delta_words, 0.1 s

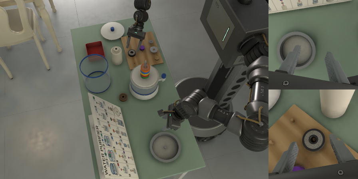R -10 1307 1046, -25 77 -59, -92 0 39, 64. L 147 1136 451, -35 94 5, 14 0 99, 50. Camera 2077, 0 87 49, 100 0 0

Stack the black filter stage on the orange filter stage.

R left 4 down 17 near 13 tipaway 0 L right 0
